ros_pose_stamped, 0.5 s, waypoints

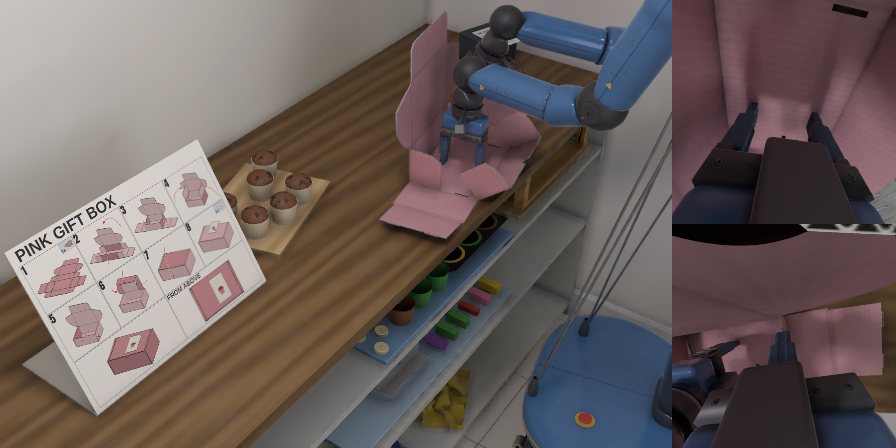R 524 -75 102, 35 -1 -94, -3 -100 0, 0. L 482 51 15, 0 0 -100, -100 5 0, 71. Base. Camera 37 1745 1105, 33 -74 -59, -91 -41 0
right_pose: {position: {x: 0.5239, y: -0.0746, z: 0.1020}, orientation: {x: 0.984, y: -0.015, z: 0.178, w: 0.001}}
right_gripper: {position: 0.0000}
left_pose: {position: {x: 0.4824, y: 0.0510, z: 0.0148}, orientation: {x: -0.689, y: 0.725, z: -0.002, w: 0.000}}
left_gripper: {position: 0.0713}
base: {forward: 0.0000, left: 0.0000, turn_left: 0.000}

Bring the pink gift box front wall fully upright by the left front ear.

right_pose: {position: {x: 0.5288, y: -0.0757, z: 0.0889}, orientation: {x: 0.984, y: -0.015, z: 0.176, w: 0.001}}
right_gripper: {position: 0.0003}
left_pose: {position: {x: 0.4672, y: 0.0665, z: 0.0504}, orientation: {x: -0.691, y: 0.721, z: -0.031, w: 0.030}}
left_gripper: {position: 0.0714}
base: {forward: 0.0002, left: 0.0000, turn_left: 0.000}
